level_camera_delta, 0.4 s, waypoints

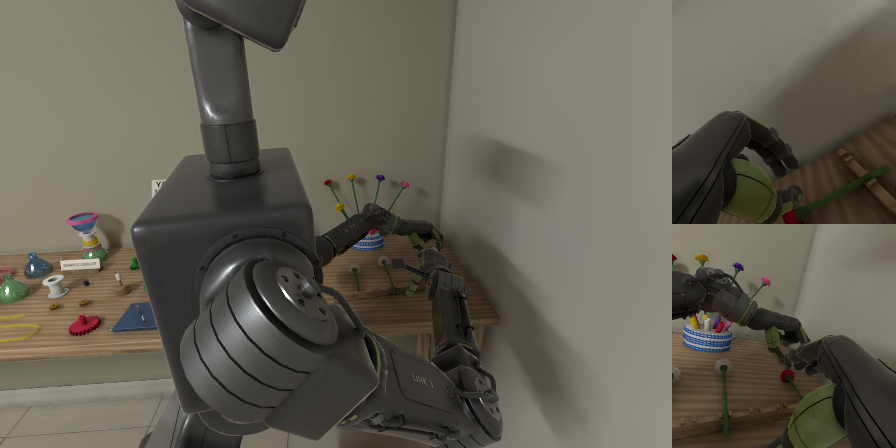R 185 521 829, -24 75 62, 42 -49 76, 96, tips 15 -12 123, 21 106 124, 4 106 125, -13 107 122, -28 104 102. L 276 562 1015, 50 86 -11, -86 50 -4, 15, tips 15 -32 124, 24 -62 125, 6 -62 125, -10 -41 66, -22 -39 59. Base. Camera 637, -2 41 91, 100 4 0

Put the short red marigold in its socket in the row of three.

R500500500 L502543493501501501497t500497500i500501500m500502500r500500499l500500499 B500500500
